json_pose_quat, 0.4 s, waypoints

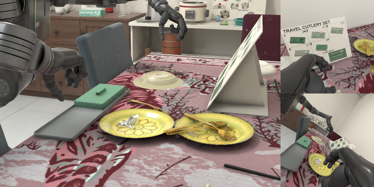R 288 -513 942, 10 43 -90, 39 82 43, 30, tips 15 24 124, 24 69 125, 6 69 125, -10 40 66, -22 39 60. L 550 110 945, -12 -46 -88, -97 25 0, 45, tips 15 -17 124, 24 -77 125, 6 -77 125, -10 -40 66, -22 -39 59. Base. Camera 479 -1302 1197, -3 95 -32, 100 3 -1
{"right": {"position": [0.288, -0.513, 0.942], "rotation": [0.003, 0.203, 0.953, 0.224], "gripper": 0.030, "thumb": [0.015, 0.024, 0.124], "index": [0.024, 0.069, 0.125], "middle": [0.006, 0.069, 0.125], "ring": [-0.010, 0.040, 0.066], "little": [-0.022, 0.039, 0.060]}, "left": {"position": [0.550, 0.110, 0.945], "rotation": [0.195, 0.592, -0.767, 0.151], "gripper": 0.045, "thumb": [0.015, -0.017, 0.124], "index": [0.024, -0.077, 0.125], "middle": [0.006, -0.077, 0.125], "ring": [-0.010, -0.040, 0.066], "little": [-0.022, -0.039, 0.059]}, "base": [0.000, 0.000, 0.000]}

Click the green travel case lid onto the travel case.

{"done": true}
